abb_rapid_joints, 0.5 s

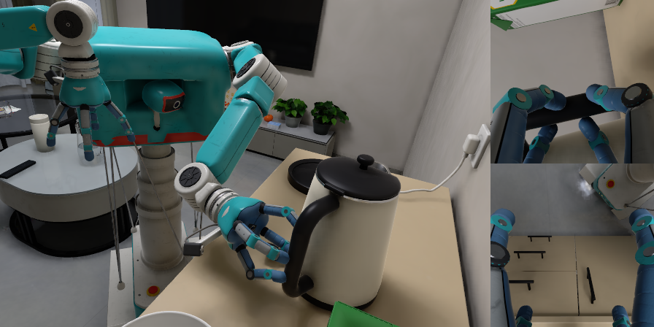R joints 97 54 -62 115 107 -98 -6, 388 -142 944, 0 0 -100, 0 100 0, 126, tips 0 -73 123, 72 0 123, 0 72 123, -72 0 123. L joints 103 13 -120 53 -152 74 -22, 753 126 908, 92 40 -1, 21 -52 -83, 43, tips 0 27 122, 17 0 118, 0 -30 123, -18 0 119. Torso joints 304. Camera 1035 -55 1219, -83 31 -46, 31 95 7
T_ROB_R: MoveAbsJ [97.1,54.1,-61.8,115.4,106.9,-98.5,-5.6], vmax, fine, tool0;
T_ROB_R: g_MoveTo 126.1;
T_ROB_R: Set_thumb [0.0,-72.5,123.2];
T_ROB_R: Set_index [72.4,0.0,123.3];
T_ROB_R: Set_middle [0.0,72.4,123.3];
T_ROB_R: Set_ring [-72.4,0.0,123.3];
T_ROB_L: MoveAbsJ [103.2,12.7,-120.2,53.4,-151.6,73.9,-22.5], vmax, fine, tool0;
T_ROB_L: g_MoveTo 43.4;
T_ROB_L: Set_thumb [0.0,26.5,121.7];
T_ROB_L: Set_index [17.2,0.0,118.5];
T_ROB_L: Set_middle [0.0,-30.3,122.9];
T_ROB_L: Set_ring [-18.4,0.0,119.2];
Set_torso [303.9];

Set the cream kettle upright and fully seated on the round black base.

T_ROB_R: MoveAbsJ [97.1,54.3,-61.7,115.7,106.9,-98.5,-5.4], vmax, fine, tool0;
T_ROB_L: MoveAbsJ [112.2,24.5,-119.5,79.0,-147.5,90.1,-19.7], vmax, fine, tool0;
T_ROB_L: g_MoveTo 28.8;
T_ROB_L: Set_thumb [0.0,3.6,110.0];
T_ROB_L: Set_index [-4.7,0.0,105.3];
T_ROB_L: Set_middle [0.0,6.6,102.2];
T_ROB_L: Set_ring [5.3,0.0,104.2];
